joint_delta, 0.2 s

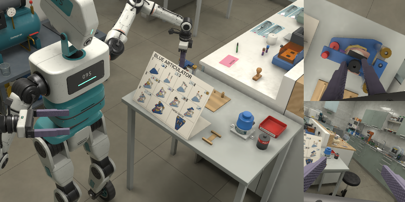R joints 5 39 54 136 -63 82 -28, 340 -254 1247, 59 80 -7, 79 -56 23, 128. L joints 50 125 -78 90 113 -69 -6, 146 694 965, 0 1 -100, -51 86 1, 34. Torso joints 390. Base. Camera 1234 -819 2218, -50 58 -64, 73 68 5

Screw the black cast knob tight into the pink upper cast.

L468505505499527520742500 B500500500
